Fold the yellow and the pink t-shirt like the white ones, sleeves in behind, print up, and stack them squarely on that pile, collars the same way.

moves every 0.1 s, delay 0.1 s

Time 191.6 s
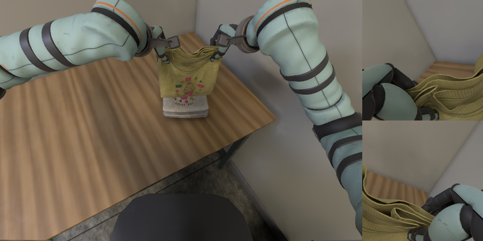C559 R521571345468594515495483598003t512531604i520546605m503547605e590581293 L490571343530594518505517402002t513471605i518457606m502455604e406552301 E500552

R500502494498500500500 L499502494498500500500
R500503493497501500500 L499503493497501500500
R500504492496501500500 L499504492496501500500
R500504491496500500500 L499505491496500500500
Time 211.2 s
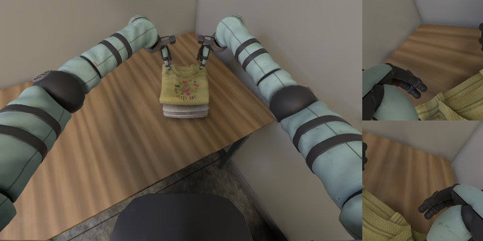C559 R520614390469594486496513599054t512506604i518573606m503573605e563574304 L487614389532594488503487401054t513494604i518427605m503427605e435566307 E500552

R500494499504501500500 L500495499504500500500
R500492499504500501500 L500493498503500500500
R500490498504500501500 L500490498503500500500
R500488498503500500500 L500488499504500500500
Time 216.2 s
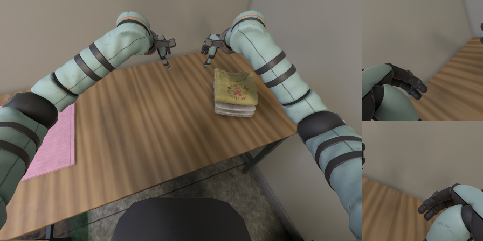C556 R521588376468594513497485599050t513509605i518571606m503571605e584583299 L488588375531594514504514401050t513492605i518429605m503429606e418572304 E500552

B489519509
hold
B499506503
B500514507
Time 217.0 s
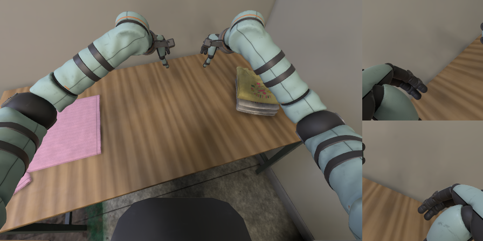C556 R520588376468594512497486599050t513509605i518571606m503571605e580582298 L486588375530594514503514401050t513492605i518429605m503429606e414572302 E500552

B495556526
B495561528
B495564530
B494566531
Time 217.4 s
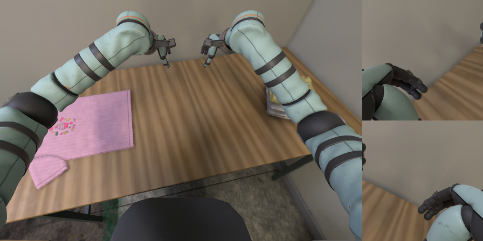C556 R521588376468594513497485599050t513509605i518571606m503571605e582583299 L488588375530594514503514401050t513492605i518429605m503429606e416572304 E500552

B494567531
B494567531
B494565530
B494562528
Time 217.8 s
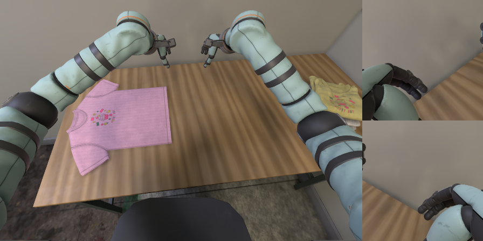C556 R521588376468594513497486599050t513509605i518571606m503571605e578583299 L488588375531594514503514401050t513492605i518429605m503429606e412572302 E500552

B495556526
B496550523
B497543520
B497534516
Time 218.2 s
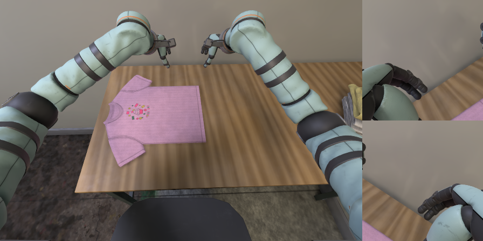C556 R521588376468594513497485599050t513509605i518571606m503571605e584583299 L488588375531594514503514401050t513492605i518429605m503429606e418572304 E500552

B498525512
B499516507
hold
hold
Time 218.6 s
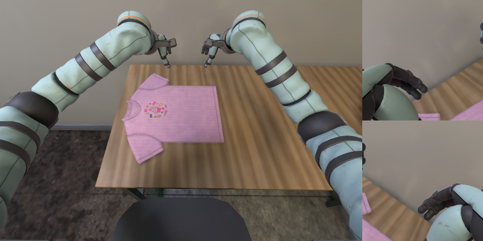C556 R522588376468594513497485599050t513509605i518571606m503571605e584583299 L489588375531594514503514401050t513492605i518429605m503429606e418572304 E500552

hold
hold
hold
hold
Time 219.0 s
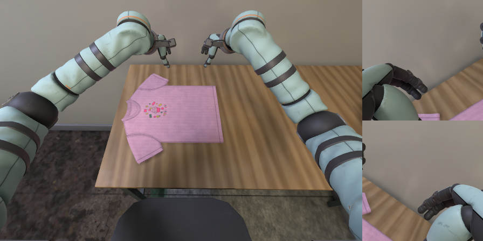C556 R521588376468594513497486599050t513509605i518571606m503571605e582583299 L488588375530594514503514401050t513492605i518429605m503429606e416572303 E500552

R499499497t500502500m500499500 L497500496i500501500m500501500
R502501495500499499500t500506500i500497500m500498500 L498501493
R504504492500497499500t500501500i500500499m500499500 L497504489499501501500t500495500i500503500m500502500
R504507489500496498500t500505500i500497500m500497500 L495506485499502502500t500498500m500502500
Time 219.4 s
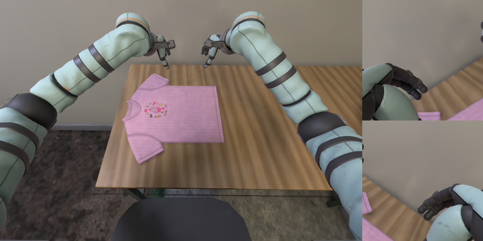C556 R521588375468594513496486599049t513509605i518571606m503570605e584583298 L488588374531594514503514401050t513492605i518429605m503430606e416573303 E500552

R504509487500495497500t500499500i500499500m500499500 L492509481499502503500t500496500i500503500
R505511485499494497500i500498500m500498500 L489511478499502503500t500499500m500502500
R506512482499493497500 L488514474499502503500i500501500
R507514480499493496500t500501500i500498500m500498500 L488515471498502503500m500501500
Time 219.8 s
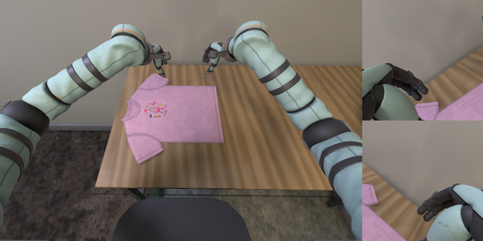C556 R523593370471595510488486598044t513512605i517568605m503568605e587586295 L484593366527595512500513401043t513488605i518433605m503432606e411576299 E500552

R508516479499492496500t500504499i500498500 L487516469498503504500i500501500m500501500
R508518478500491496500t500501500 L486518468498503504500i500500501
R509519477500491495500t500503500i500498500m500498500 L485519467498503504500t500496499i500503500m500502499
R508520476499491495500t500499500i501500500m500499500 L485520466498503505500t500498500i500502500m500502500
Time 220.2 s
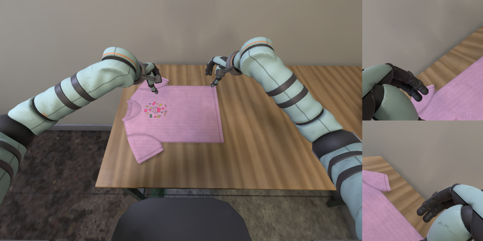C556 R527600363475597506477488597040t513514604i517566605m503567605e594590289 L479599355523597510496511401043t513488605i518433605m503433606e402580293 E500552

R508520476499491495500t500504500i500497500m500498500 L485521466498504505500t500497500i500503500m500502500
R509521477499491495500t500499500i500500501m500499500 L485522466497504504500t500499500i500501500
R509521478499491495500t500504500i500497500m500498500 L486522467497503504500t500496500i500503500m500501500
R508521478499491495500t500499500i500499500m500499500 L487521468498503505500t500501500i500501500
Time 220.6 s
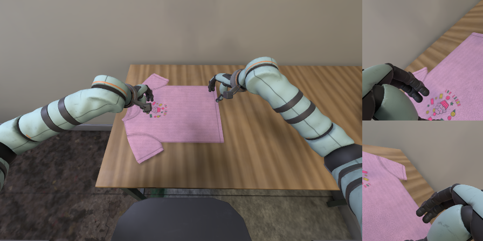C556 R531610351483599503462491592037t513515604i518565605m503565605e600593282 L471610338517598506490507401037t513485604i518436606m503435605e394583283 E500552

R507521479499491496500t500501500 L488521470498503505500t499500500m500501500
R507520480499491496500i500499500m500499500 L489521472498503504500t500501500i500501500
R507520482499492496500 L490520475499503503500t500499500m500502500
R505519484500493496500t500501500i500498500m500498500 L491519477499503503500m500502500
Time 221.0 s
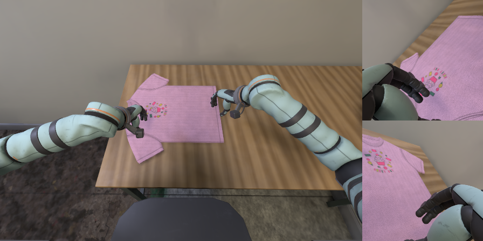C556 R535620342490599500449495586035t513516604i518563605m503564605e605595275 L465620325510599502485504401035t513484604i518437606m503436605e388586274 E500552

R504517487500494497500t500504500i500497500 L493517481499503503500t500496500i500503500
R504516489500495497500t500501500i500499500 L495516485499502503500t500499500i500501500
R503516491500495498500e500507491 L497516489499502502500
R503516492500495498500i500501500 L498517490500502502500i500499500
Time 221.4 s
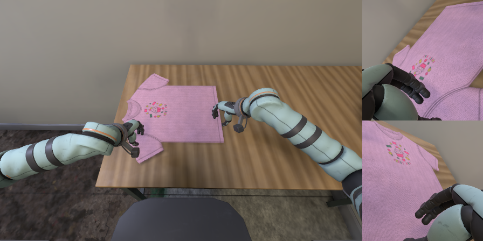C556 R537629337495600499441498581031t513518604i518561605m503562605e607597270 L462629317506600501481502402031t513482604i518439605m503438605e385589267 E500552

R502517493500496498500 L498517491500502502500
R502517493500496498500 L498517492500502502500e500503495
R502517494501496498500 L499518492500502502500
R502517494501497498500 L499516493500502502500
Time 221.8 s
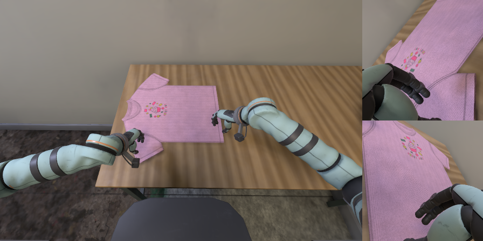C556 R538637334498600499435500576032t513517604i518562605m503562605e607599266 L461637313503600501478501402032t513483604i518439606m503438605e384591264 E500552

R501514495501497499500 L499514494500502502500
R501512496501497499500 L499512494
R501509496 L499508496500501501500
R501505497500499500500 L500505497
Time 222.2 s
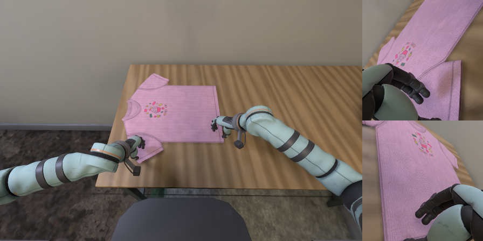C556 R539644332500600500432500573032t513517604i518562605m503562605e606601263 L461644311501600500475501403032t513483604i518439606m503438605e385593261 E500552

hold
hold
hold
hold
R500503500 L500502500
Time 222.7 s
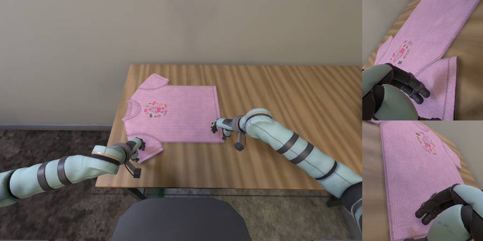C556 R539645331500600500431500572032t513517604i518562605m503562605e607602263 L461646310500600500475500403032t513483604i518439606m503438605e385594261 E500552

R500507500 L501506501
R500508499 L501508501
R500507499 L501507500
R500504499 L500504499
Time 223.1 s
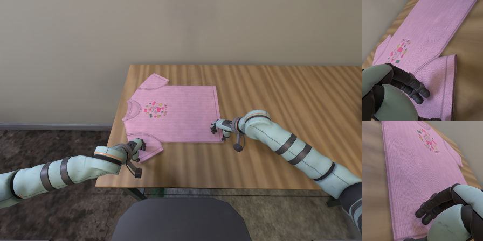C556 R539648332500600500431500572032t513517604i518562605m503562605e606603262 L461648311500600500475500403032t513483604i518439606m503438605e386595260 E500552

R500501499 L500501499499500500500
hold
hold
hold
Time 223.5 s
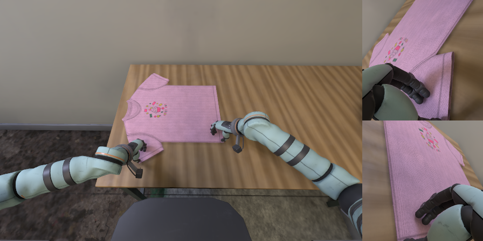C556 R539650332500600500431500572032t513517604i518562605m503562605e605603262 L461650311500600499475499403032t513483604i518439606m503438605e386595260 E500552

hold
R500499499501500500500 L500498499501500500500
R500500499502500501500 L500499499503500499500
R500500499502500502500 L500500499
L500500499
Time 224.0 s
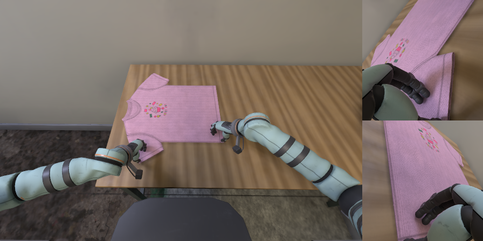C556 R539650332499600502431498572032t513517604i518562605m503561605e605604261 L461650311501600502475502403032t513483604i518439606m503438605e386596260 E500552

R500500499
hold
R500501499 L500500500
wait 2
L500500499
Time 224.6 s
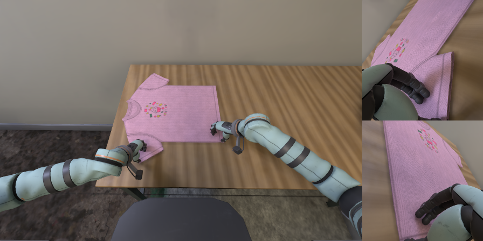C556 R539650332498600502431497572032t513517604i518562605m503561605e605604261 L461650311501600502475502403032t513483604i518439605m503438605e386596260 E500552

R500500500t500502500i500498500m500499500 L500500500t500498500i500502500m500501500
R499501501t501507499i500495499m500497499 L500500501t500493499i500505499m500503499
Rt501515497i500490498m500495499 L501500501t501485497i500510498m500505499
R498501501t502523494i499486496m500492498 L501500502t502477493i499515496m500508498
R498500501t502523491i499485495m500491497 Lt502477492i499516495m500509498
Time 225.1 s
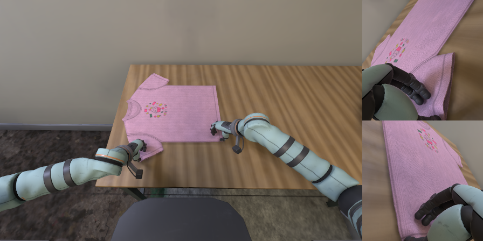C555 R539650332498600502431497572026t513520604i518559605m503560605e605604261 L461650312501600502475502403026t513479604i518442605m503440605e386596260 E500552

R498499501t502516494m500492498 L501499501t501485494m500507498
R499500501i500492498m500494499 L501499501i500509497m500505499
R499500500t501506498i500493498 L500499501t501492498i500509498
R498500500t501509497i500490497m500497500 L500500501t501491497i500510497m500503500
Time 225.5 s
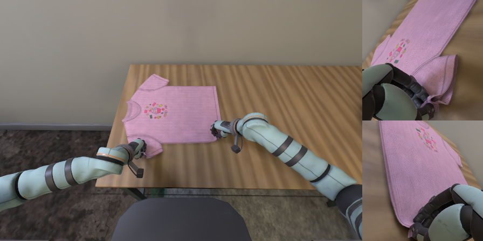C556 R538651333498600502431497572000t514538599i517548602m503549602e604604262 L461651312501600502475502403000t514463600i517451603m503450602e387596260 E500552

R498500501t501508497i500491497 L501500502m500503500
R498500501t501508497i500492498m500497500 L501500502t501489496i500511496m500504500
R498501501t502507498 L500501502t500490496
R498501501t502511495i499490496m500497499 L500501502t501485493i499514495m500504499
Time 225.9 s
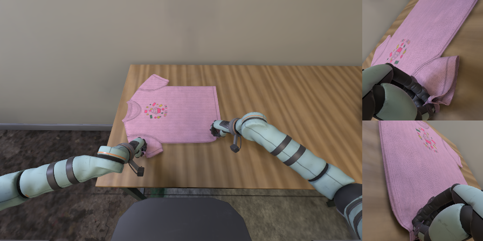C556 R537651334498600502431497572000t513540599i517545603m503546602e604604263 L462651314501600502475502403000t514464601i518452604m503452603e387596261 E500552

R499501501m500497499 Li499514494m500504498
R499501501t503514493i499489495m501496499 L500501501t501482492i499515494m500504498
R499501501i500488495 L500501501i499516493m501504498
Rt504515493 Lt501481491m501504499
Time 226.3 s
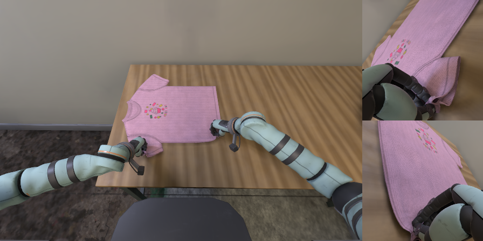C555 R536651335498600502431497572000t512540600i516544603m503544602e603605264 L462651315501600502475502403000t515464601i518452604m503454603e387596262 E500552

Rm500496499 L500501500
Ri499488494 Li499517493
R500501499t504515492i498487494m500495498 L499500500m500505498
Lt502481490
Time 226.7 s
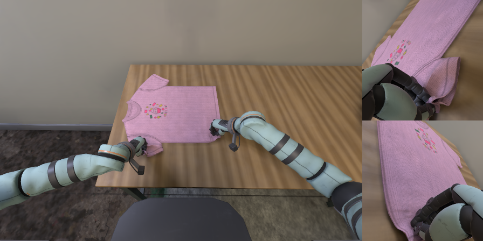C555 R536651335498600502431497572000t512541600i518543603m504543603e603605264 L462651315501600502475502403000t514463602i518452604m504455603e387596262 E500552

Lt503480490i502518492
Ri496493497m500495498
R500498499t500492505i497505504m499500503 L500499499500500500500
Lt501479490m500505498
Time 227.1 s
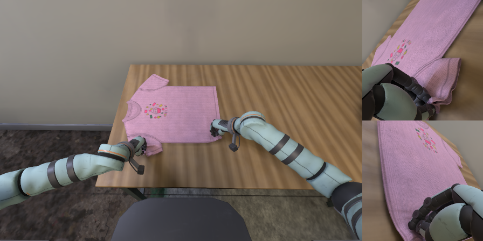C556 R536651335498600502431497572000t513544599i519538602m504543602e603605263 L462650315501600502475502403000t515464602i519452605m504456603e387596262 E500552

Rt502494504i501502502m500499502 L501499499
Rt502497503i501499501m500497501
Rm500496501 Lt501479489i496518492
Rt502498502
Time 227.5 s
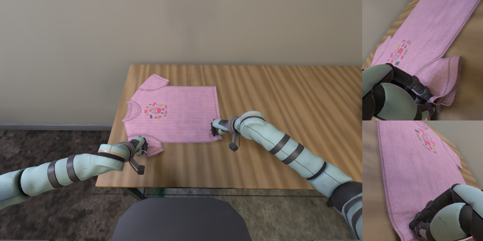C556 R536650335498600502431497572000t511542602i518540604m503542605e603604263 L462650315501600502475502403000t515463602i521453605m504456603e388596262 E500552

Rt502502500i499497499m501498499
Rt503513494i498490495m501494496 Li498519491m500505498
Rt504519490i497485493m501492495
R501499499t503513493i497490495m501494497
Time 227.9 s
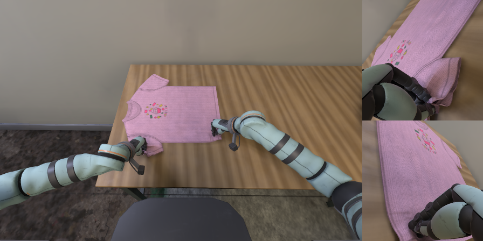C556 R536650335498600502431497572000t512543603i519539605m503540605e603604264 L462650315501600502475502403000t514463602i518452605m504457603e388596262 E500552

R501495499t502502499i497497498m501499499
R500492499t502487503i500507501m501507501
R500491499t502488503i501508501m500505501
R500493500t501485503i500509501m500508501
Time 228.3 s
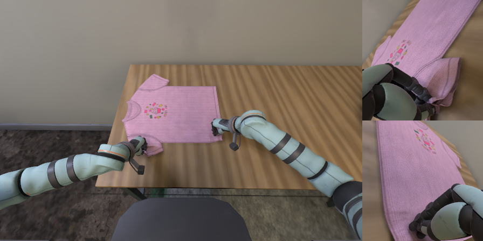C556 R536649334498600502431497572000t511546601i518539604m503540604e603604264 L462650315501600502475502403000t514463603i518452605m503457603e387596261 E500552

R500496500t501487504i500506502m500505502
R500497499t500482504i502511503m500510502
R501498499499500499500t500484504i501509503m500507502
R501498499t499479503i502514503m500510502
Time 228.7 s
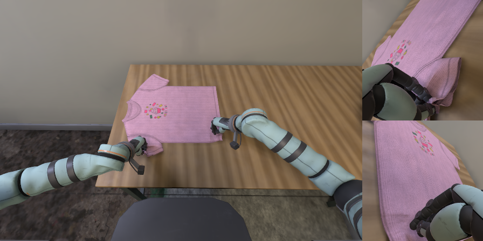C556 R536648334498600502431497572000t512545600i518540603m503541603e604603264 L462650315501600502475502403000t514463603i518452605m503457603e387596261 E500552

R500498499498500499500t499482504i503511504m499507503
R500498499498500498500t499478504i502516504m499510503
R501498499498500498500t499487503i501507502m500506502
Rt500490501i500507500m501509500
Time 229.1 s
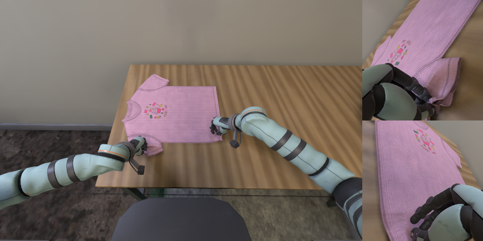C556 R537647334501600499431501572008t511530602i520551606m502549605e604603265 L462650315501600502475502403000t514463603i518452605m503457603e387596261 E500552

R501498500499500499500t501498501i499502499m501504500
R500498500499500498500t501494501i499506499m500507500
R500499499t501499501i498502500m500502500
R500499499499500499500t501494501i499507500m500507500
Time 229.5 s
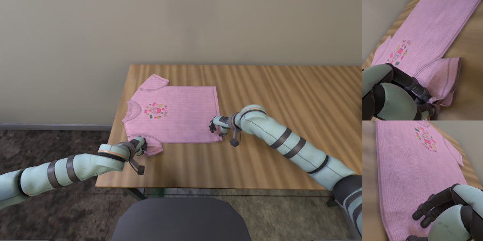C556 R537647334503600498431504572022t511522603i520557606m503556605e604602267 L462650315501600502475502403000t514463603i518452605m503457603e387596261 E500552

Rt501492501i499507500m500508500
hold
hold
hold
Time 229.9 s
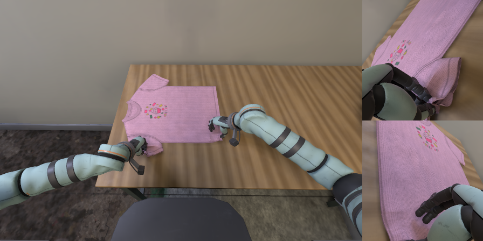C556 R537647334504600497431505572038t512514604i518564606m503565605e603602267 L462650315501600502475502403000t514463603i518452605m503457603e387596261 E500552

hold
R501499499501500501500
R501501499502500502500
R501503499503500504500
R501505498504500504500
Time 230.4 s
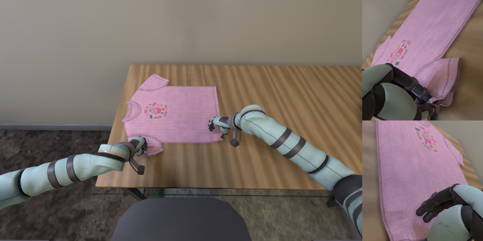C556 R537647334502600498431503572040t512513604i518565606m503566605e604602266 L462650315501600502475502403000t514463603i518452605m503457603e387596261 E500552

R501504498504500503500
R500502499503500503500
hold
hold
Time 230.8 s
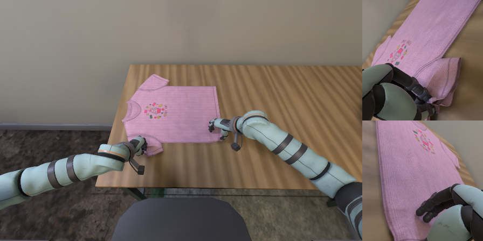C556 R537649334497600503431496572040t512513604i518565606m503566605e604604263 L462650315501600502475502403000t514463603i518452605m503457603e387596262 E500552

R500499499
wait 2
R500500499
R500501499
R500501499
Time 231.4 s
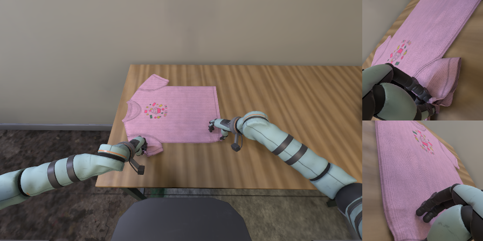C556 R537650334496600503431495572040t512513604i518565606m503566605e604604262 L462650315501600502475502403000t514463603i518452605m503457603e387596262 E500552

R500501499
Rt501500500
hold
R500502499
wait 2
R500501500t501502500i500499499m500498500
Rt501504500i500496499m500499500
R499501500t501510499i499493499m500497499
